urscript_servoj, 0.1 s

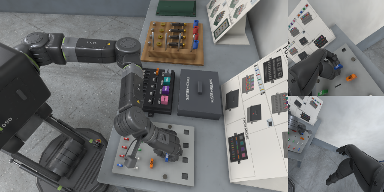R joints 144 51 -84 117 -80 98 -113, 396 -185 321, 0 0 -100, 100 0 0, 96, tips 15 -12 123, 21 106 124, 4 106 125, -13 107 122, -28 104 102. L joints 90 29 -83 93 44 -85 80, 614 113 24, 4 0 -100, -96 -27 -3, 15, tips 15 -32 125, 23 -62 126, 6 -62 125, -10 -40 66, -22 -39 59. Torso joints 188. Base. Camera 663 -86 655, -30 51 -81, 90 43 -6
servoj([2.5058, 0.8955, -1.4689, 2.0445, -1.3991, 1.7154, -1.9748]) # right
rq_move(0) # right
set_thumb([0.015, -0.012, 0.123]) # right
set_index([0.021, 0.106, 0.124]) # right
set_middle([0.004, 0.106, 0.125]) # right
set_ring([-0.013, 0.107, 0.122]) # right
set_little([-0.028, 0.104, 0.102]) # right
servoj([1.5785, 0.4989, -1.4480, 1.6237, 0.7757, -1.4902, 1.3969]) # left
rq_move(215) # left
set_thumb([0.015, -0.032, 0.125]) # left
set_index([0.023, -0.062, 0.126]) # left
set_middle([0.006, -0.062, 0.125]) # left
set_ring([-0.010, -0.040, 0.066]) # left
set_little([-0.022, -0.039, 0.059]) # left
set_torso([0.188])
set_base([0.000, 0.000, 0.0000])

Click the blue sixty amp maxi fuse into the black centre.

servoj([1.5705, 0.4999, -1.4508, 1.6216, 0.7675, -1.4835, 1.3990]) # left
rq_move(239) # left
set_thumb([0.015, -0.037, 0.125]) # left
set_index([0.023, -0.056, 0.126]) # left
set_middle([0.006, -0.057, 0.125]) # left
set_little([-0.022, -0.040, 0.059]) # left
set_base([0.000, 0.000, -0.0002])
